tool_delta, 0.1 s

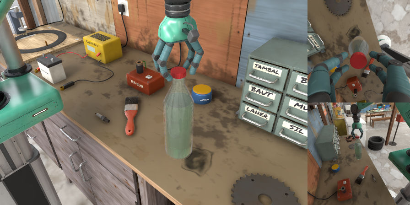R 46 334 612, 0 100 0, -92 0 -39, 52, tips 19 -34 147, 18 34 147, -18 34 147, -18 -34 146. Camera 643, -3 58 81, 100 6 0

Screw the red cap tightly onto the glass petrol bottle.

R500500500500500500501t500500500i500500500m500500500r500500500
